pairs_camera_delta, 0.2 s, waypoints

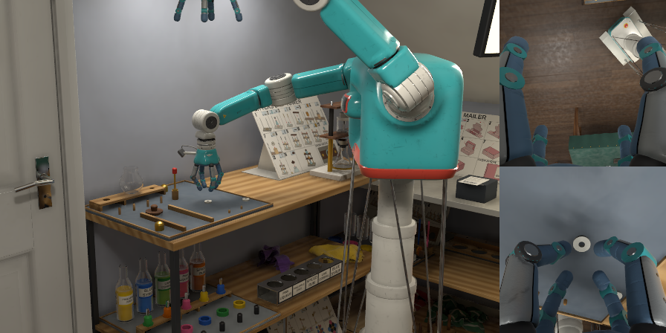R -137 64 2139, 1 97 24, 89 -12 44, 36, tips 0 -25 123, 24 0 123, 0 25 123, -25 0 123. L -98 -353 1557, 0 97 24, 5 -24 97, 126, tips 0 73 123, 73 0 123, 0 -73 123, -73 0 123. Base. Camera 1493, 0 -97 -24

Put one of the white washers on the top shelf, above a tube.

R: position x=-1 y=+18 z=+2 rotation rx=+0.0 ry=-0.2 rz=+0.3 thumb thumb_x=+0 thumb_y=+0 thumb_z=+0 index index_x=+0 index_y=+0 index_z=+0 middle middle_x=+0 middle_y=+0 middle_z=+0 ring ring_x=+0 ring_y=+0 ring_z=+0 | L: position x=+0 y=+0 z=+0 rotation rx=-0.1 ry=+0.1 rz=+0.1 middle middle_x=+0 middle_y=+0 middle_z=+0 | base forward=+0 left=+0 turn_left=+0.0
